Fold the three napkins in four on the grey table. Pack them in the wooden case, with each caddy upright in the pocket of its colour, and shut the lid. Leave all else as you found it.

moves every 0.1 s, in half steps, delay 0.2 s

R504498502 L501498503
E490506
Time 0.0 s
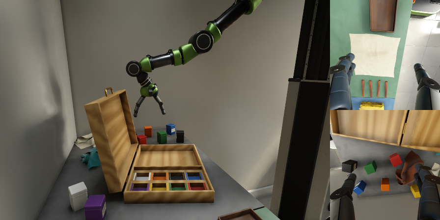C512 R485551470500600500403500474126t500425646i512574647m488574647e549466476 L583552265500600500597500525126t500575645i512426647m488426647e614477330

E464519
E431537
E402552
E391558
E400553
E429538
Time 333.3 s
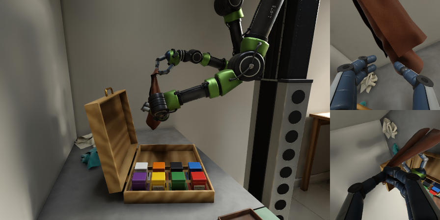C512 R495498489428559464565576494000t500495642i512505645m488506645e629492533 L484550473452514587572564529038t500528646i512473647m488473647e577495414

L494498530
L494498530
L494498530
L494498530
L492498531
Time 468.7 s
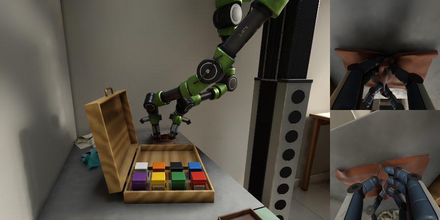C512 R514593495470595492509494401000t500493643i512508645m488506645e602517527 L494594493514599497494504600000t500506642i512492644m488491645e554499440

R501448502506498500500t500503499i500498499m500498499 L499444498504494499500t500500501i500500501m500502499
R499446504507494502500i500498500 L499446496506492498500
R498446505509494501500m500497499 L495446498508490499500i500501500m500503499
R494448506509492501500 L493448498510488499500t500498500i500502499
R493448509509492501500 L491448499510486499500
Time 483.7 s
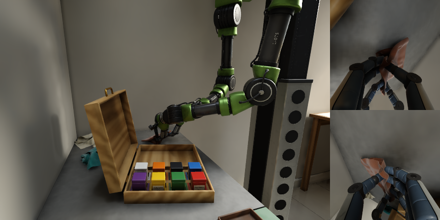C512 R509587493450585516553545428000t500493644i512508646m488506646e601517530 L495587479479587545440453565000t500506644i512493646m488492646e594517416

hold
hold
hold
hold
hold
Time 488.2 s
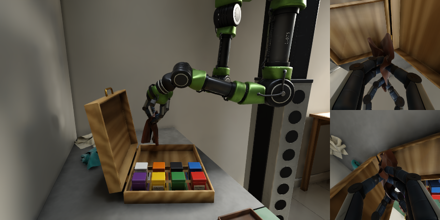C512 R494549453469594487592527472000t500493644i512508646m488506646e587517515 L491549434478592531407470522000t500506644i512493646m488492646e605518413

R454518459500480500500 L469518456499480498500
R455526469500482500500t500505498i500496498m500496498 L467526467500482500500
R460530478500484500500t500507497i500495498m500495498 L472530476500484500500
R470526487t500508496i500494497m500493497 L478526487
R483518493498494501500t500506497i500495498m500495498 L487516494498492501500
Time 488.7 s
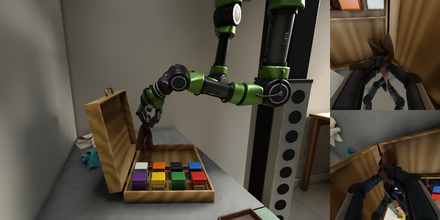C512 R486552442472595484595526486000t500493644i512508646m488506646e580516509 L485552423474593528405471509000t500506644i512493646m488492646e601518412

Rt500504499i500497499m500497499 L495508498
hold
hold
Rm500496499
hold
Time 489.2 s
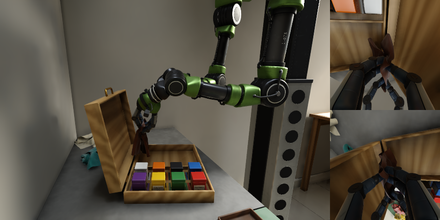C512 R481555441473594482596526490000t500493644i512508646m488507646e577515507 L482555421473593526404471504000t500506644i512493646m488492646e600518412

hold
Rt500505498i500496499m500495498
L501498502
R503498503 L501498504
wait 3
R501498502
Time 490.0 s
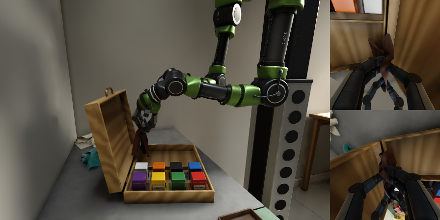C512 R482555441472594482596526490000t500493644i512508646m488506646e578515507 L482555421473593526404471504000t500506644i512493646m488492646e600518412

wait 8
R498502501 L498502501
R494506500 L494506500501500502500
R488514502501498502500 L487514500
R485522501 L485520501
R485526501 L485526501501500504500
R490530501499500503500 L490530501
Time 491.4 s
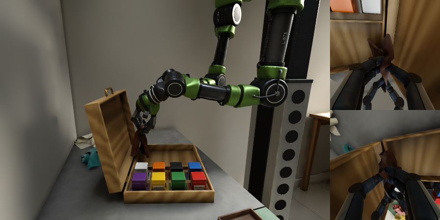C512 R480557441472594482596526490000t500493644i512508646m488506646e577515507 L480557421472592526405470504000t500506644i512493646m488492646e599518412

R496532501 L496532499
R503534501 L502532499
R509532501 L509532501501498502500
R513530502501500502500 L513530502
R520526501 L520526501
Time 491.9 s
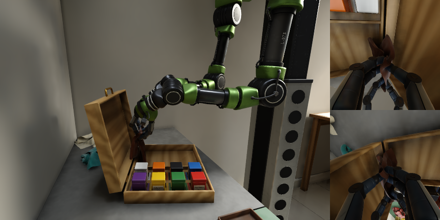C512 R478563441471594481596527491000t500493644i512508646m488506646e576515506 L479563421471592527405469504000t500506644i512493646m488492646e598518412

R527522503499500504500 L526522501499500504500
R530516502 L532516501499500504500
R535512502499502504500 L535514502499498504500
R535512502499502504500 L535512502499498504500
R535514502499502504500 L535514502
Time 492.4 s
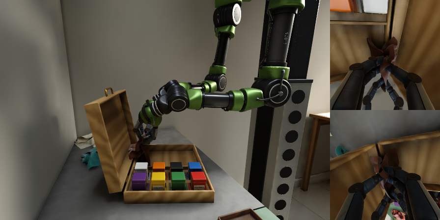C512 R482568441470593481595529490000t500493644i512508646m488506646e579515508 L482568421469591527406467503000t500506644i512493646m488492646e602518412

R534514501499500504500 L535514502499500504500
R534516501499500504500 L534516501499498504500
R532518501498500505500 L532516501498498505500
R532518501498500505500 L532518501498498505500
R531520504498502505500 L531520504498498505500
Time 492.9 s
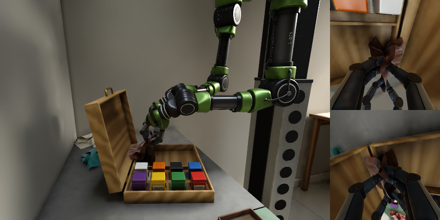C512 R489571441467592482594532490000t500493644i512508646m488506646e583516511 L489571421466591526406465502000t500506644i512493646m488492646e609518413

R530520502498502505500 L530522502498498505500
R526518501 L526518501
R522516501499500504500 L522514501499500504500
L513508502
L507504502
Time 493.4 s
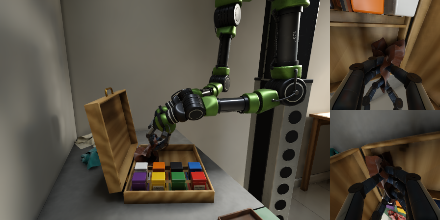C512 R494575441464591481593535488000t500493644i512508646m488506646e587517514 L494575421463590524408462501000t500506644i512493646m488492646e616517413

hold
R503500501
hold
hold
hold
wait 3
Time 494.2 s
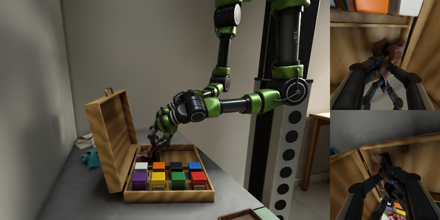C512 R495576441463591481593536489000t500493644i512508646m488506646e588517514 L495576421462589524408461502000t500506644i512493646m488492646e617517414

R507496502 L506496500
R511494502 L513494502
R522490501 L522492501
R529488503500502500500 L529490503
R533490503 L532488501
R535490502 L534488501
R537494502 L537492502
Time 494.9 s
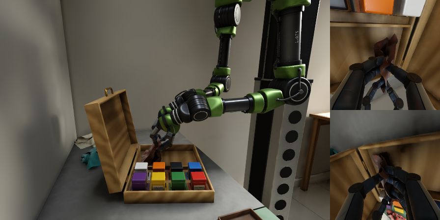C512 R498574441463591481593536488000t500493644i512508646m488506646e589517516 L498574421462589524408461502000t500506644i512493646m488492646e620516414

R537496502 L537494502
R537498502 L537498502
R537498502 L537498502
R537500502 L537500502
R537502502 L537502502
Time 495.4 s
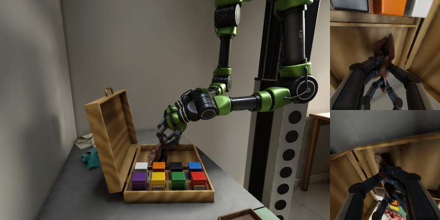C512 R504574441462591481593536488000t500493644i512508646m488506646e592518519 L504573421462589524408461502000t500506644i512493646m488492646e626515414

R537504502 L537502502
R537504502 L537504502
R532504501 L532504501
R526504501 L526504501
R517502500497500499500 L515502501
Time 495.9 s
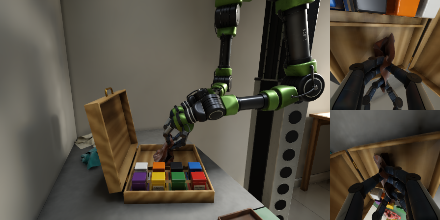C512 R512574441462591481593536488000t500493644i512508646m488506646e594518522 L512574421462589524408461502000t500506644i512493646m488492646e632513415

L509502501
hold
R501500502500500500500
hold
hold
hold
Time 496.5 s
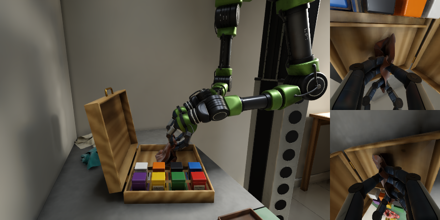C512 R514575441463591480593535487000t500493644i512508646m488506646e595518523 L514575421462589524408461502000t500506644i512493646m488492646e635512416

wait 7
R503488501 L503488501
R503476501502500499500 L503476501499500498500
R504458501 L504458501499502498500
R506446500503500497500 L506444500501502497500
R510436499505498496500 L511436500501504497500
R515434499507498495500 L517432500503504497500
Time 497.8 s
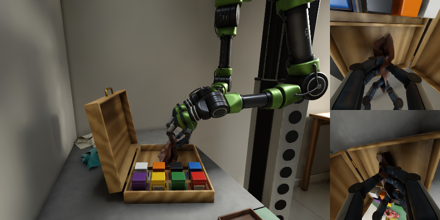C512 R514571441463591481593535488000t500493644i512508646m488506646e595518523 L514571421463590524408461502000t500506644i512493646m488492646e636512416

R523436500505498496500 L526436501502504495500
R534440501504500494500 L534440501502504495500
R545448501 L543448502
R552456503502500495500 L551454501503502497500
R558464503 L558464503
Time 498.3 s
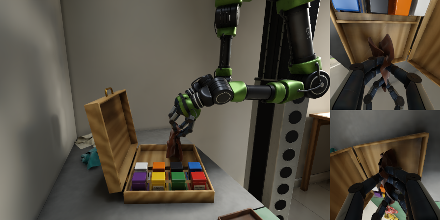C512 R518559441466593484594533490000t500493644i512508646m488506646e595518524 L518559421466590526407464504000t500506644i512493646m488492646e639511417

R563470503501498497500 L563470503503502497500
R566476502501498497500 L565478502
R568484501 L567484504501502496500
R569490503502500495500 L569490503
R569496503 L566494502
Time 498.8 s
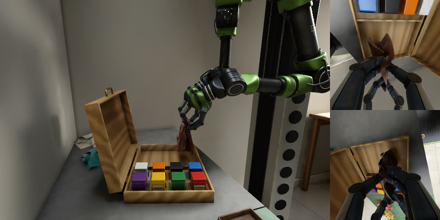C512 R528553441468593484595531490000t500493644i512508646m488506646e596518527 L528553421468590528406465504000t500506644i512493646m488492646e648506421

R569500503 L549498501501500497500
R566504502501500496500
R547504502
R528502501
hold
